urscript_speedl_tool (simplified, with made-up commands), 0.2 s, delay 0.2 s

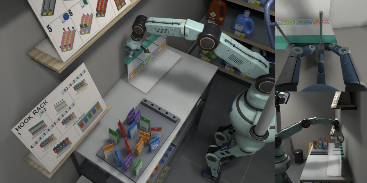R -44 1117 1161, -23 96 17, -91 -15 -38, 16, tips 0 -17 146, 15 9 146, -12 7 145. Base. Camera 2184, 0 79 62, 100 0 0

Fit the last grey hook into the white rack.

speedl(in_tool([0.000, 0.000, 0.000, 0.00, 0.00, 0.00]), a=5)
rq_move(209)
set_thumb([0.000, -0.005, 0.000])
set_index([0.000, 0.000, 0.000])
set_middle([0.000, 0.000, 0.000])
set_base([0.000, 0.000, 0.00])
